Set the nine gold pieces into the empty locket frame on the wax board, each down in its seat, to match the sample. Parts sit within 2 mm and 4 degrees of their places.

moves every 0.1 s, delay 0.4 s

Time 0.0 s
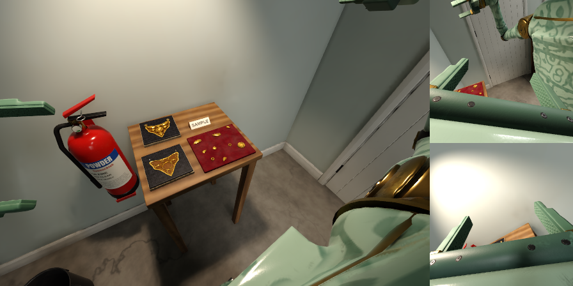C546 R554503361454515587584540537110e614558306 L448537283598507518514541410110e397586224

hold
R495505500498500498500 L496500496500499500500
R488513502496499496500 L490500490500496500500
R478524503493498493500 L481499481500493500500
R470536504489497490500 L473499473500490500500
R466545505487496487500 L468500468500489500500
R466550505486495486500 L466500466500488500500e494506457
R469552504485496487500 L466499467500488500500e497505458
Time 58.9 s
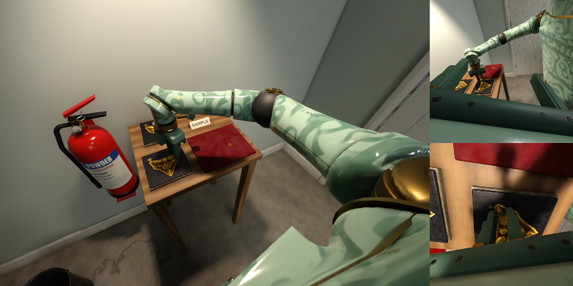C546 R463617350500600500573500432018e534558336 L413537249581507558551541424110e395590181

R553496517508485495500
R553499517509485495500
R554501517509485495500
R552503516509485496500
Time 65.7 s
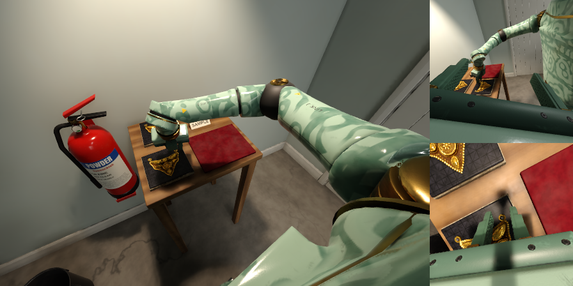C546 R462617357493594533598500522030e538553338 L413537249581507558551541424110e395590181

R503487458500496500500
R503496461500497500500
R502500471500498500500
R501501482
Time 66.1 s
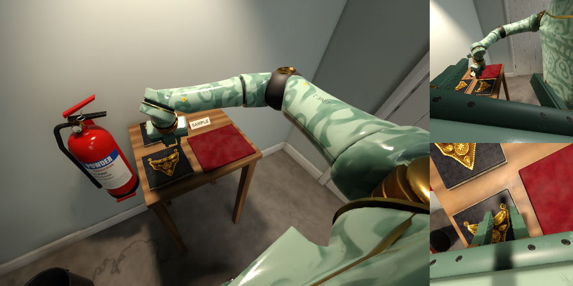C546 R463605351491594533597500525030e539546339 L413537249581507558551541424110e395590181

R501501492
hold
hold
hold
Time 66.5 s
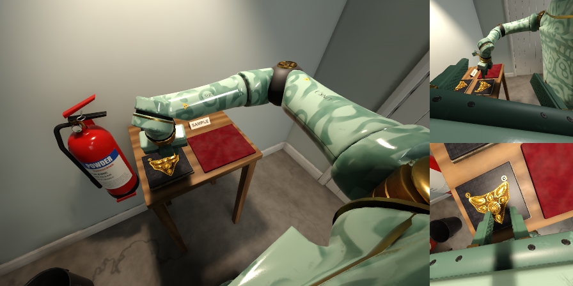C546 R464602336489594533596500529030e538544340 L413537249581507558551541424110e395590181

hold
hold
hold
hold
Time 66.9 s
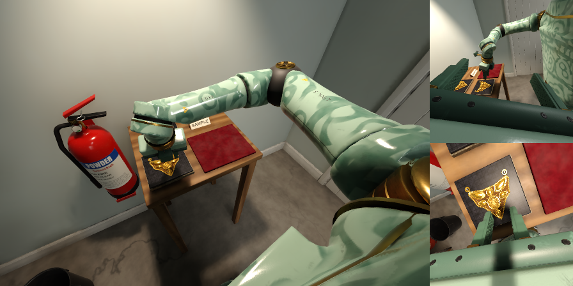C546 R464602334489594533595500530030e538544339 L413537249581507558551541424110e395590181

hold
hold
hold
hold
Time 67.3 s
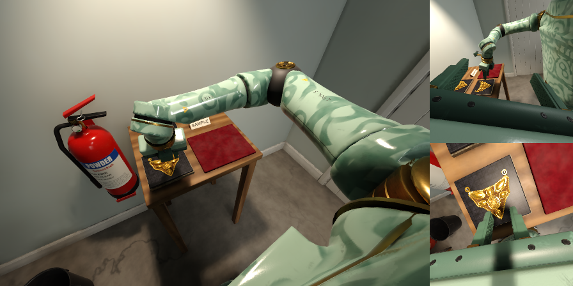C546 R464602334489594533595500530030e538544339 L413537249581507558551541424110e395590181

hold
hold
hold
hold
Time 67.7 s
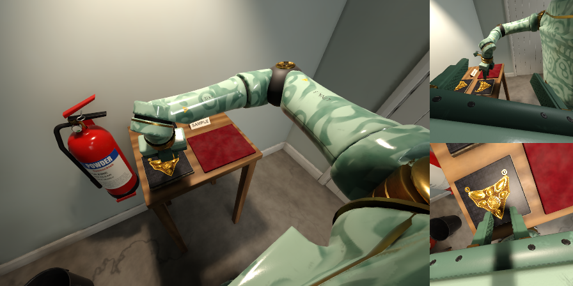C546 R464602334489594533595500530030e538544339 L413537249581507558551541424110e395590181

done
